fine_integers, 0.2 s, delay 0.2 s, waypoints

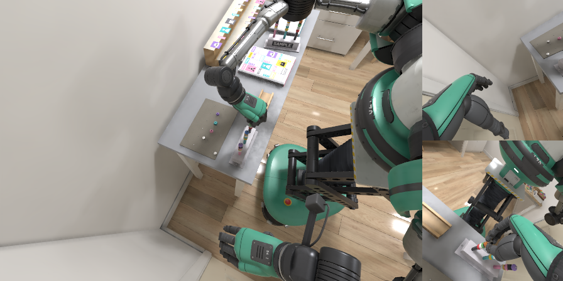R 393 -15 961, 0 0 -100, -100 9 0, 3, tips 15 38 124, 24 54 126, 7 57 125, -10 40 62, -21 39 56. L 356 348 1016, 0 0 -100, -100 0 0, 96, tips 15 12 123, 21 -106 124, 4 -106 125, -13 -107 122, -28 -104 102. Base. Camera 405 320 1537, 17 -36 -92, -97 -22 -10
39321,-1466,96136,-21136,23183,-39,320,1487,3762,12418,2388,5440,12562,653,5725,12534,-985,4021,6249,-2094,3931,5627,35578,34750,101640,22204,-22210,5,9600,1503,1199,12308,2111,-10567,12423,401,-10621,12530,-1256,-10690,12154,-2817,-10437,10222,0,0,0

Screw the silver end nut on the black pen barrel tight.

39254,-1660,96104,-8543,30233,75,0,1599,4749,12094,2278,4827,12360,628,5258,12365,-983,4026,5835,-2098,3989,5325,35548,34707,101618,22208,-22213,-3,9600,1503,1199,12308,2111,-10567,12423,401,-10621,12530,-1256,-10690,12154,-2817,-10437,10222,-49,-39,-1
